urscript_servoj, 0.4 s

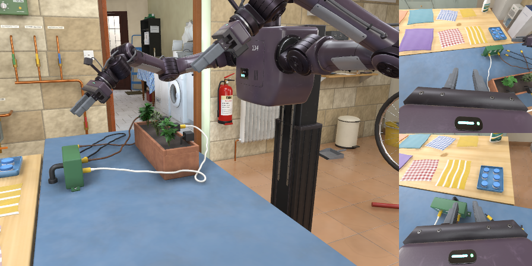R joints 73 29 -61 77 -52 -36 -87, 741 -87 1018, 74 21 -64, 28 -96 0, 34. L joints 149 90 -110 124 -76 4 -66, 493 332 1180, 74 -19 -65, -25 -97 0, 34. Torso joints 696. Base. Camera 788 997 1222, -39 -88 -27, -91 41 0
servoj([1.2676, 0.5008, -1.0614, 1.3360, -0.9106, -0.6245, -1.5121]) # right
rq_move(177) # right
servoj([2.6008, 1.5737, -1.9191, 2.1729, -1.3215, 0.0611, -1.1481]) # left
rq_move(176) # left
set_torso([0.696])
set_base([0.000, 0.000, 0.0000])

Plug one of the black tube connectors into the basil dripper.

servoj([1.1807, 0.6797, -1.0720, 1.3433, -0.8230, -0.2416, -1.8281]) # right
servoj([2.6000, 1.5744, -1.9198, 2.1714, -1.3210, 0.0605, -1.1498]) # left
set_base([0.000, 0.000, 0.0001])
